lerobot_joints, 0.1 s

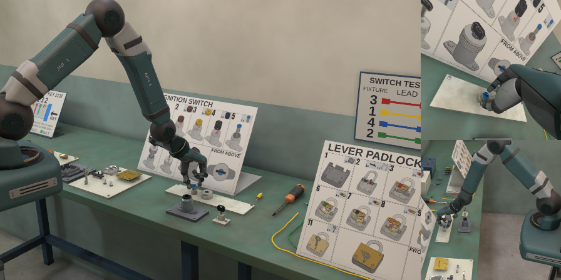R joints 9 43 117 -18 0, 581 -68 44, 0 0 -100, 99 -16 0, 11, tips 15 28 124, 15 66 125, 7 43 74. Torso joints 721. Camera -310 -1100 650, 65 69 -32, 73 -68 -1
{"j1.pos": 9.1, "j2.pos": 43.5, "j3.pos": 117.5, "j4.pos": -18.1, "j5.pos": 0.0, "grip.pos": 12, "thumb_x.pos": 15.2, "thumb_y.pos": 28.0, "thumb_z.pos": 124.1, "index_x.pos": 15.1, "index_y.pos": 65.6, "index_z.pos": 125.3, "middle_x.pos": 6.7, "middle_y.pos": 43.3, "middle_z.pos": 73.7, "t1.pos": 721.5}

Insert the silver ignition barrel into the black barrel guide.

{"j1.pos": 9.1, "j2.pos": 43.4, "j3.pos": 117.5, "j4.pos": -17.7, "j5.pos": 0.8, "grip.pos": 12, "thumb_x.pos": 15.3, "thumb_y.pos": 27.7, "thumb_z.pos": 124.1, "index_x.pos": 14.9, "index_y.pos": 65.2, "index_z.pos": 125.3, "middle_x.pos": 6.6, "middle_y.pos": 43.4, "middle_z.pos": 74.0, "t1.pos": 721.5}
